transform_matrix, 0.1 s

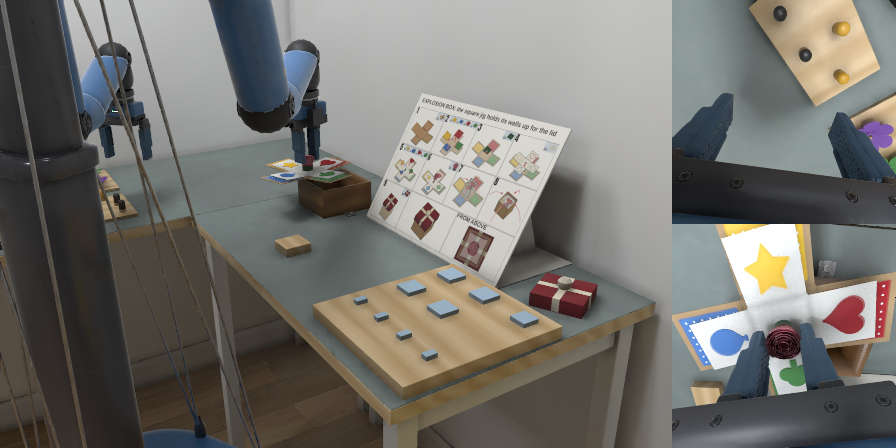R 525 -36 128, 0 0 -100, 97 -25 0, 32. L 360 374 128, 0 0 -100, -25 97 0, 94. Base. Camera -666 -844 533, 79 49 -37, 51 -86 -3
right matrix: 0.254 0.967 0.002 0.525 0.967 -0.254 -0.003 -0.036 -0.002 0.003 -1.000 0.128; gripper: 0.032
left matrix: -0.967 -0.253 -0.002 0.360 -0.253 0.967 -0.002 0.374 0.002 -0.002 -1.000 0.128; gripper: 0.094
base: 0.000 0.000 0.000

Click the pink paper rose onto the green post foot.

right matrix: 0.271 0.963 0.002 0.528 0.963 -0.271 -0.003 -0.040 -0.002 0.002 -1.000 0.128; gripper: 0.026
left matrix: -0.967 -0.253 -0.002 0.361 -0.253 0.967 -0.002 0.373 0.003 -0.001 -1.000 0.128
